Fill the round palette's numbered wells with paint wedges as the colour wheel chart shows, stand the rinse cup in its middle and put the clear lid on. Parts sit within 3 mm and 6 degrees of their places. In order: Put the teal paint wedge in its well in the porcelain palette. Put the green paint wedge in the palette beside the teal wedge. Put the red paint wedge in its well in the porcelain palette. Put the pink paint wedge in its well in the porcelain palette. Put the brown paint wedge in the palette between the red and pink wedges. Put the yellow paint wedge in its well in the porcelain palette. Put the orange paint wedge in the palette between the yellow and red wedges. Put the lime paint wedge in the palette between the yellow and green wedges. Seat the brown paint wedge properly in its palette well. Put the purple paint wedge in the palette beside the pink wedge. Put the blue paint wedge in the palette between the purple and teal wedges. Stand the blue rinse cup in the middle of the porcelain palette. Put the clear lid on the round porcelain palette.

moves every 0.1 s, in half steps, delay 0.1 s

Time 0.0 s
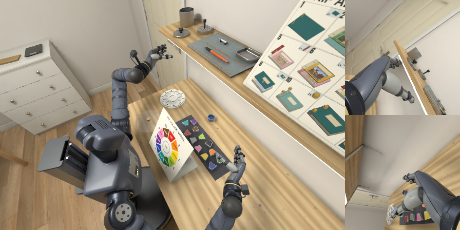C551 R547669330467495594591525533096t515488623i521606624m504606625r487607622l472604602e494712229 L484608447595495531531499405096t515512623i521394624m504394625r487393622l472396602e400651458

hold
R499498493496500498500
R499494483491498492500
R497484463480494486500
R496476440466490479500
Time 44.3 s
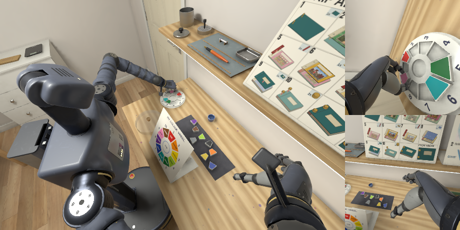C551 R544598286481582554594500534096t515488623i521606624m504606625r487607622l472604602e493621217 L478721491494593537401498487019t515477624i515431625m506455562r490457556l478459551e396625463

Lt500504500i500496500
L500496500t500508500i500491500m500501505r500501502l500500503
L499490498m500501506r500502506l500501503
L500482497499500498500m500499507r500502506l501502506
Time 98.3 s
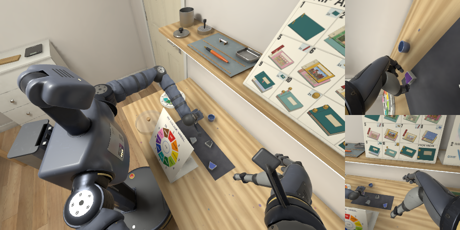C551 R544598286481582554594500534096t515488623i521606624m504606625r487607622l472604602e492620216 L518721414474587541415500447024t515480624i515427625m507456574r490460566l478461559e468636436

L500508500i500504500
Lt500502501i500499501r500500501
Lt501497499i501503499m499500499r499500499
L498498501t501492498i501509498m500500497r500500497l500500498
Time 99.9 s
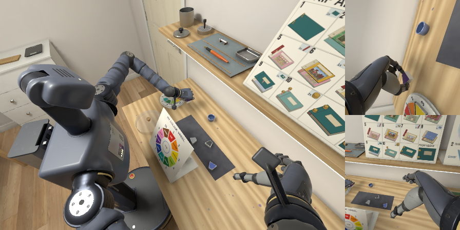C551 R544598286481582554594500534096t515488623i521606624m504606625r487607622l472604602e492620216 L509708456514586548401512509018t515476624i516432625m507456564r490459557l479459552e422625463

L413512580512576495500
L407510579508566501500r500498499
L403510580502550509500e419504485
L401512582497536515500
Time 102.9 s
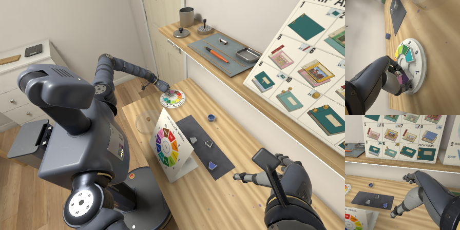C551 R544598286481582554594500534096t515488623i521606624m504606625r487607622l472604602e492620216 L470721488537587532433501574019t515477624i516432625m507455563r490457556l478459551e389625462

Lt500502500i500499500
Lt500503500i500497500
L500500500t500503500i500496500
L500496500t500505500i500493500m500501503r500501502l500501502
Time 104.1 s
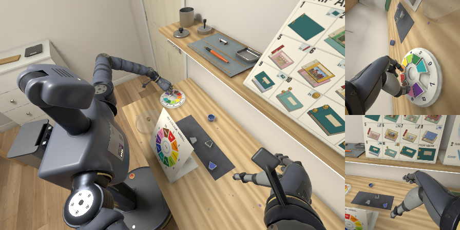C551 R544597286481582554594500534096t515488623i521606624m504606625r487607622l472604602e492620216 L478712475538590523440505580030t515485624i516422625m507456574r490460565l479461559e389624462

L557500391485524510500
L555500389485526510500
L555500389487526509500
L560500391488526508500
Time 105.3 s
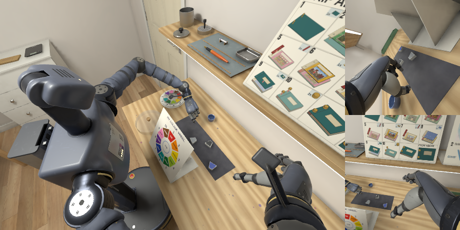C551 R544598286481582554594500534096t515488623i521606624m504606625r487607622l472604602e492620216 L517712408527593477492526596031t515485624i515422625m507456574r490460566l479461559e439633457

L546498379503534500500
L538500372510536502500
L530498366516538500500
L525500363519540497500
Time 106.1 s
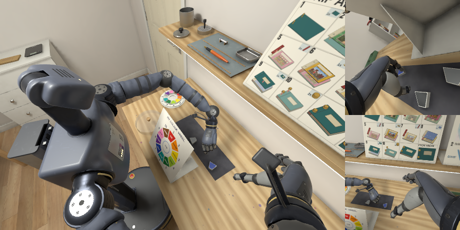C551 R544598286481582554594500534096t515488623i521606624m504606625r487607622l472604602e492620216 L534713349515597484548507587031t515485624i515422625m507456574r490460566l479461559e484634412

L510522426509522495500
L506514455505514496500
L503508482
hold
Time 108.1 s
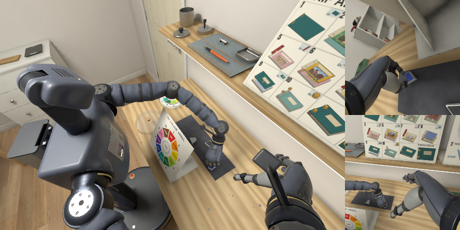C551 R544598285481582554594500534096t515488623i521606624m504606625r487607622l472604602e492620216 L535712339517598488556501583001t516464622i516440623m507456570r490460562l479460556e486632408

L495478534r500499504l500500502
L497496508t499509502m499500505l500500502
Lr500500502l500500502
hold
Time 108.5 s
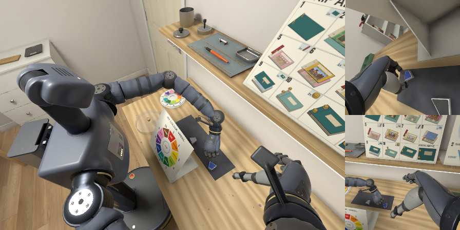C551 R544598286481582554594500534096t515488623i521606624m504606625r487607622l472604602e492620216 L534708345517598487549503587013t515473624i515433625m506457574r490459565l479460558e484629414

hold
hold
L499494496500502500500t500506500i500494500
L501492489500506500500t500511500i500489500
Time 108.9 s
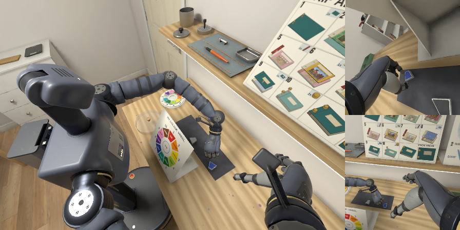C551 R544598286481582554594500534096t515488623i521606624m504606625r487607622l472604602e492620216 L534708345516598488549503587014t515474624i515433625m506457575r490460566l479461559e484629413

L503498479502510499500
L504510471503514497500
L503528466503516497500
L503544466502514499500
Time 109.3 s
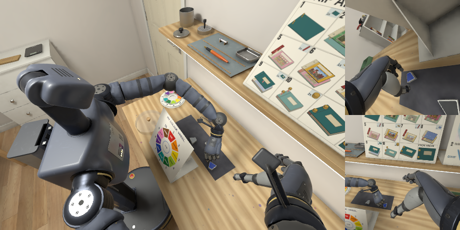C551 R544598286481582554594500534096t515488623i521606624m504606625r487607622l472604602e492620216 L535708340517598487556501583030t515484624i515422625m506457575r490460566l479461559e487631406

L502546475502512499500
L503536485
L500518494
L499506498
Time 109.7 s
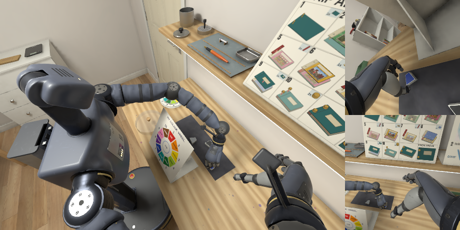C551 R544598286481582554594500534096t515488623i521606624m504606625r487607622l472604602e492620216 L535717335516598487562500579030t515485624i515422625m506457575r490460566l479461559e488637400

L498500501499502498500
hold
L500500500500500500500
L501502502t500495500i499504500
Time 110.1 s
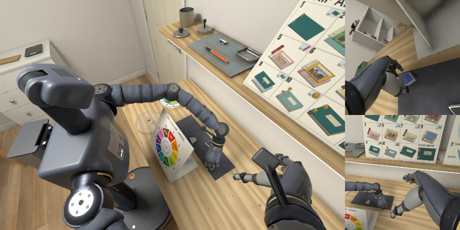C551 R544598286481582554594500534096t515488623i521606624m504606625r487607622l472604602e492620216 L535717335516598487562500578031t515485624i515422625m506457575r490460566l479461559e487637399

L501514502t500489500i499511500
L500526500t500495500i500504500m500500499
L500526497i500502500
L502518499t500501500i500501500
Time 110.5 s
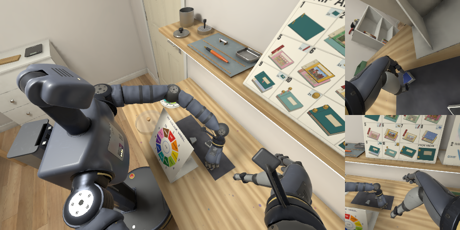C551 R544598286481582554594500534096t515488623i521606624m504606625r487607622l472604602e492620216 L535721335516598487562500578020t515477624i515428625m506457574r490460566l479461559e487640397

Lt501495499i501507499r500500499
Lt501492498i501509498m500500497r500500497l500500498
Lt501491498i501509498
L498498501t501491498i501509498m501500497r500500497l501500497
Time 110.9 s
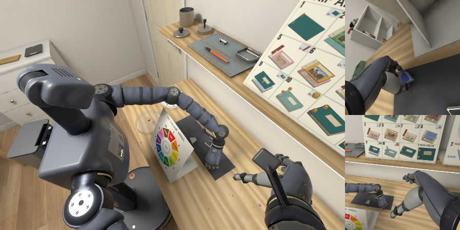C551 R544598286481582554594500534096t515488623i521606624m504606625r487607622l472604602e492620216 L536723335516598487562500578018t515476624i516430625m506457572r490460564l479461558e487641397

L500488500t500490498i501510498m501500497r500500497
L500474503t500489498i501511498m500500497l501499498
L498454513500494500500m500500497r500500497l500500498
L496440527500488503500
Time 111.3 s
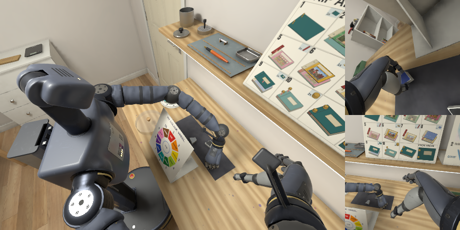C551 R544598286481582554594500534096t515488623i521606624m504606625r487607622l472604602e492620216 L536720335516598487562500578017t515476624i515431625m507457569r491460561l479460556e487639398

L492438552497480505500t501488498i501512498m500500497r500500497l500500498
L488444576494470505500
L485454597494460505500m500500497r499499498l500499498
L480464606493456504500
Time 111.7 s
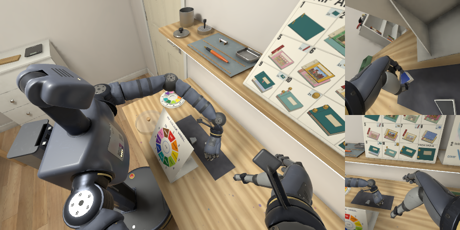C551 R544598285481582554594500534096t515488623i521606624m504606625r487607622l472604602e492620216 L534708346516598488550503587017t515476624i515431626m506456565r491460558l479460553e484630414

L477470609494454502500
Re501500502 L476474610494454502500i502512497m500498499r500499499l500499499e424466599
L471476611494454502500
L470480613493454504500
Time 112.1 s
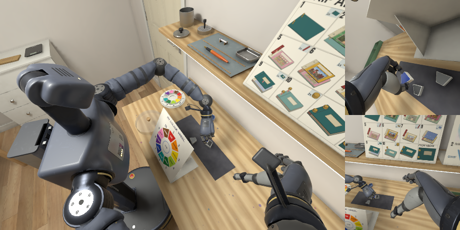C551 R544597286481582554594500534096t515488623i521606624m504606625r487607622l472604602e492620216 L529701369519598489517508598017t515476624i515431626m507456563r490459557l478459552e469622437

L466486614493454504500r500498499
L464490615493454504500
L460496616493454504500
L454500616491454502500
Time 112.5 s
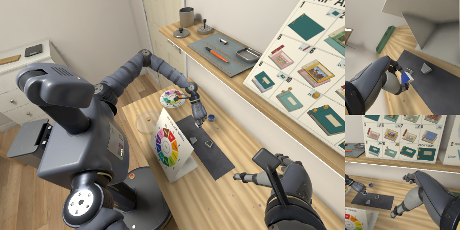C551 R544598286481582554594500534096t515488623i521606624m504606625r487607622l472604602e492620216 L522697394520598490483513598018t515476624i515431625m507455563r490457556l478458551e448619454

L448506615493454504500
L446510615494456502500
L440512614497456503500
L434514614500456503500e381516512
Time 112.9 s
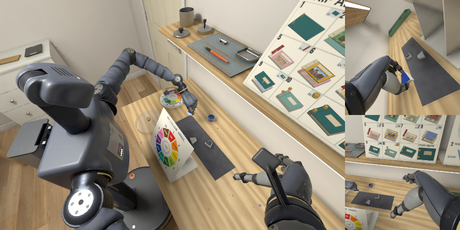C551 R544598286481582554594500534096t515488623i521606624m504606625r487607622l472604602e492620216 L509699422522597492447518583018t515476624i515431625m507455563r490457556l478458551e417621464

L429516611503456503500e384520502
L426518611507456502500
L424518607510458505500
L419520606512458508500
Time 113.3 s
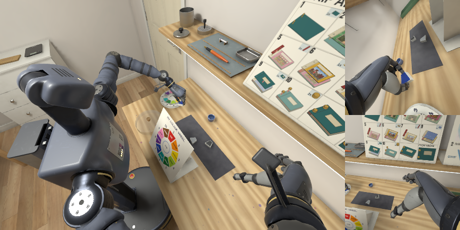C551 R544598286481582554594500534096t515488623i521606624m504606625r487607622l472604602e492620216 L495702443521598500425516564018t515476624i515431625m507455563r490457556l478458551e398624463

L417526606513458510500
L417532606513458510500
L423540598512462511500
L434542583508468509500
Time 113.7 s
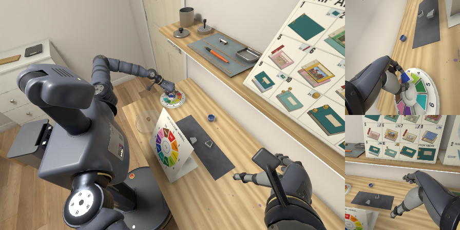C551 R544598286481582554594500534096t515488623i521606624m504606625r487607622l472604602e492620216 L477707466513598514408507538018t515476624i515431625m507455563r490457556l478458551e380625459

L454532560505478506500
L472524537504486505500
L486518517
L497514505
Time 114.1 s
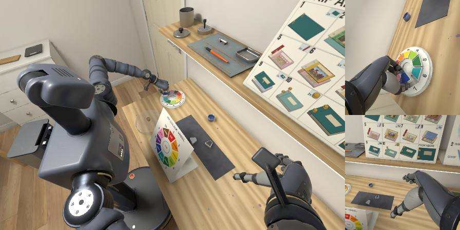C551 R544598286481582554594500534096t515488623i521606624m504606625r487607622l472604602e492620216 L465715480505598520402500521018t515476624i515431625m507455563r490457556l478458551e377624458

hold
L502502499
hold
hold
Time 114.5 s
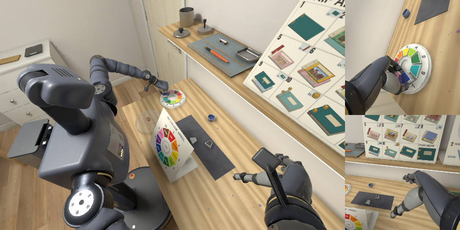C551 R544598286481582554594500534096t515488623i521606624m504606625r487607622l472604602e492620216 L465716481504598520402500521018t515476624i515431625m507455563r490457556l478458551e378624458

L500508497503500513500
L502516496507498523500
L505518496505498522500
L506512500505500515500
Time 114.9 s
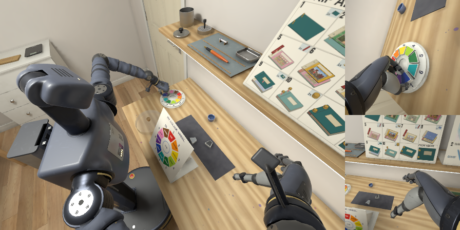C551 R544598286481582554594500534096t515488623i521606624m504606625r487607622l472604602e492620216 L465719480494597523403489520018t515476624i515431625m507455563r490457556l478458551e382622460

L508506501504500507500t502488497i501511497
L509502498501500502500
L503502497498500491500
L497504500496500483500
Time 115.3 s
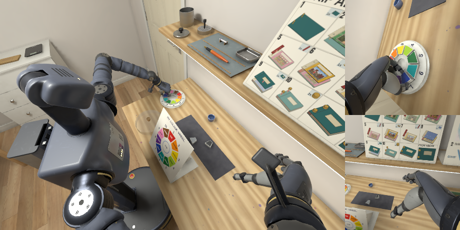C551 R544598286481582554594500534096t515488623i521606624m504606625r487607622l472604602e492620216 L466720480490597524403485520019t515477624i515432625m507455563r490457556l478458551e386623461

L493504501493500477500
L493504501495500478500
L497504503498500486500
L498502501
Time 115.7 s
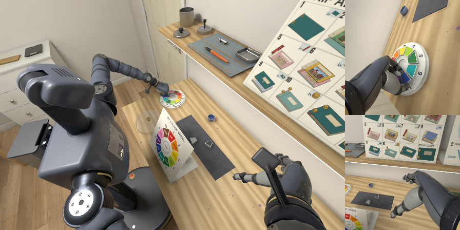C551 R544598286481582554594500534096t515488623i521606624m504606625r487607622l472604602e492620216 L466721480504598521402500520019t515477624i515432625m507455563r490457556l478458551e382623460

hold
hold
L500498500t501490498i501508498
Lt500497500i500503500
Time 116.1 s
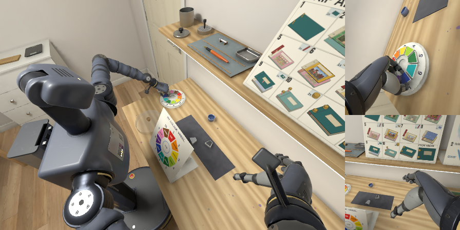C551 R544598286481582554594500534096t515488623i521606624m504606625r487607622l472604602e492620216 L466721480506598521402501520019t515477624i515432625m507455563r490457556l478458551e382623460

Lt500501500i500499500
Lt500502500i500498500
L500498500t500503500i500497500
L500496500t500504500i500496500
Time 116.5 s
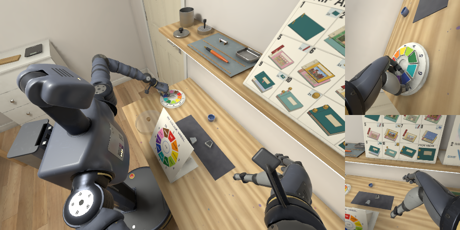C551 R544598286481582554594500534096t515488623i521606624m504606625r487607622l472604602e492620216 L466721480506598521402501521023t515479624i515429625m507455563r490457556l478458551e381623459

L500490500t500511500i500488500m500501505r500502504l501502502
L502482499t500512500i500487500m500502507l501503503
L509472492500504500500m500502507r500502507l500502505
L521464482503510500500m500500506e493500495
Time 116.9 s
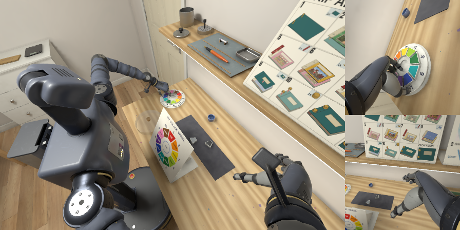C551 R544598286481582554594500534096t515488623i521606624m504606625r487607622l472604602e492620216 L466717479506598521402501522040t515491625i515416625m507457569r490459560l479461555e380622459

L542464466506520498500m500500504r500500504l500500503
L562474452507530496500i500499500m500500503r500500502
L579488438510538497500r500500502l501500502
L588496430510542497500r500500502
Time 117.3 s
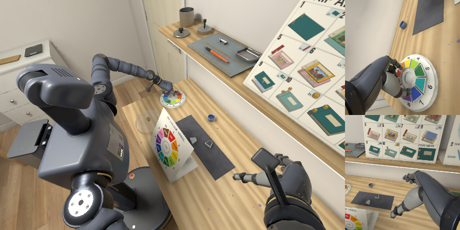C551 R544597286481582554594500534096t515488623i521606624m504606625r487607622l472604602e492620216 L479712470513596525409501541042t515493624i515414625m507457574r490460565l479461558e386623461

L591500428510544494500l500500502
L592500429510544494500l500500501
L591500428509544492500
L591500428508546491500
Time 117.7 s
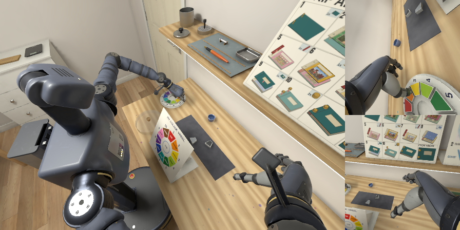C551 R544598286481582554594500534096t515488623i521606624m504606625r487607622l472604602e492620216 L500711455525593526427501569042t515493624i515414625m507457574r490460566l479461559e404625464

L589500429508546491500
L591500430508544491500
L591500430507544489500
L591500430505544488500
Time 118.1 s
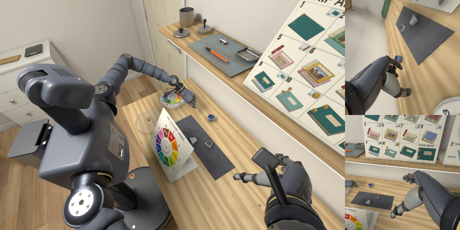C551 R544598286481582554594500534096t515488623i521606624m504606625r487607622l472604602e492620216 L520712440539590520454500589042t515493624i515414625m507457574r490460566l479461559e424630462

L591504430505544488500e595532469
L589508432504544489500
L581510438504540489500
L569512449502534490500
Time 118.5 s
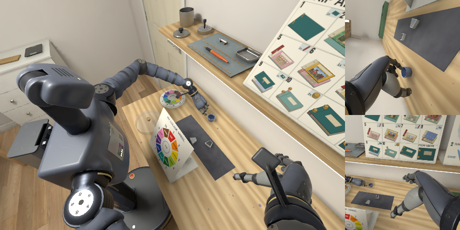C551 R544598286481582554594500534096t515488623i521606624m504606625r487607622l472604602e492620216 L538713427550586509481500598042t515493624i515414625m507457574r490460566l479461559e439635457

L550510463501524492500
L529508478500514494500
L512504492500506497500
L503500497
